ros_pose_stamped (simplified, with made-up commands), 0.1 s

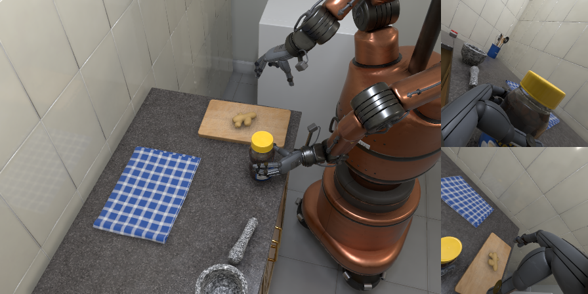R 455 -95 321, -1 1 -100, 57 -82 -1, 81, tips 13 -11 103, 20 88 105, 5 90 105, -9 34 55. L 525 -31 94, 54 -83 -13, -84 -54 0, 81, tips 15 12 102, 18 -91 104, 4 -89 106, -11 -88 103. Camera 997 665 1106, -28 -59 -75, -88 48 -5
right_pose: {position: {x: 0.4545, y: -0.0947, z: 0.3207}, orientation: {x: -0.955, y: -0.298, z: 0.005, w: 0.005}}
right_gripper: {position: 0.0806}
right_thumb: {thumb_x: 0.0129, thumb_y: -0.0108, thumb_z: 0.1030}
right_index: {index_x: 0.0198, index_y: 0.0877, index_z: 0.1048}
right_middle: {middle_x: 0.0050, middle_y: 0.0896, middle_z: 0.1051}
right_ring: {ring_x: -0.0086, ring_y: 0.0337, ring_z: 0.0552}
left_pose: {position: {x: 0.5246, y: -0.0309, z: 0.0943}, orientation: {x: 0.659, y: -0.358, z: 0.580, w: 0.317}}
left_gripper: {position: 0.0806}
left_thumb: {thumb_x: 0.0146, thumb_y: 0.0121, thumb_z: 0.1022}
left_index: {index_x: 0.0175, index_y: -0.0906, index_z: 0.1036}
left_middle: {middle_x: 0.0036, middle_y: -0.0890, middle_z: 0.1055}
left_ring: {ring_x: -0.0115, ring_y: -0.0876, ring_z: 0.1027}

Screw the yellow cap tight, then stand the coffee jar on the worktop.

right_pose: {position: {x: 0.4546, y: -0.0949, z: 0.3207}, orientation: {x: -0.955, y: -0.298, z: 0.005, w: 0.005}}
right_thumb: {thumb_x: 0.0129, thumb_y: -0.0109, thumb_z: 0.1030}
right_index: {index_x: 0.0200, index_y: 0.0889, index_z: 0.1037}
right_middle: {middle_x: 0.0050, middle_y: 0.0890, middle_z: 0.1052}
right_ring: {ring_x: -0.0087, ring_y: 0.0344, ring_z: 0.0549}
left_pose: {position: {x: 0.5245, y: -0.0312, z: 0.0942}, orientation: {x: 0.660, y: -0.358, z: 0.579, w: 0.318}}
left_thumb: {thumb_x: 0.0132, thumb_y: 0.0166, thumb_z: 0.0993}
left_index: {index_x: 0.0175, index_y: -0.0966, index_z: 0.0996}
left_middle: {middle_x: 0.0036, middle_y: -0.0953, middle_z: 0.1022}
left_ring: {ring_x: -0.0105, ring_y: -0.0955, ring_z: 0.0992}
